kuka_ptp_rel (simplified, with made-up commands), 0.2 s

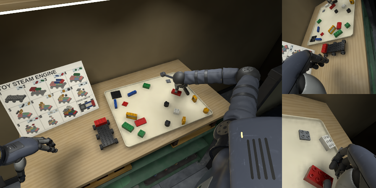R joints 37 97 -58 103 50 -78 108, 369 -657 44, 0 -7 -100, 1 -100 7, 12, tips 18 28 106, 18 66 108, 6 43 74, -10 40 66, -21 39 59. L joints 86 23 -51 56 99 -101 -57, 614 131 254, 0 0 -100, 8 100 0, 96, tips 15 12 123, 21 -106 124, 4 -106 125, -13 -107 122, -28 -104 102. Torso joints 635. Base. Camera 216 192 818, 32 -63 -71, -89 -46 2

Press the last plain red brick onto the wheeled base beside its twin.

R: PTP_REL {A1 -0.85, A2 -1.21, A3 -0.91, A4 -0.46, A5 -1.68, A6 0.45, A7 2.14}
R: GRIP(12.1)
L: PTP_REL {A1 -0.06, A2 0.14, A3 0.06, A4 0.24, A5 0.05, A6 0.00, A7 0.09}
